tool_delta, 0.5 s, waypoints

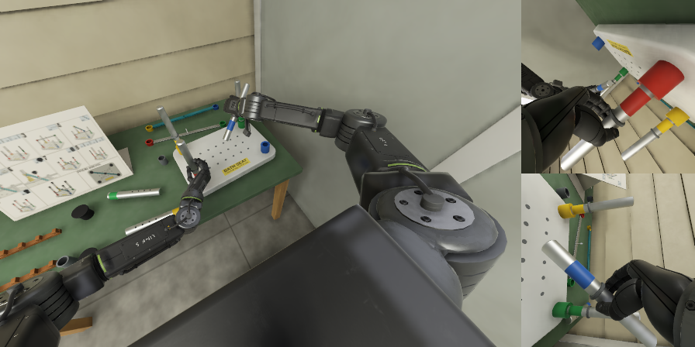R -102 441 602, 5 73 69, -94 -19 28, 19, tips 13 22 104, 17 54 105, 4 54 105, -11 53 102, -23 49 92. L -240 497 372, -60 -4 80, -80 -1 -60, 18, tips 11 -24 104, 18 -55 105, 4 -55 105, -11 -55 103, -23 -51 92. Base. Camera 650, 0 82 57, 100 0 0

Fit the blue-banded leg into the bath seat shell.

R500500500500500500485t500528489i500485495m500491497r500496499l500501500 L515500499500501500485t507463481i499518493m500511495r501507498l500500500 B500500500
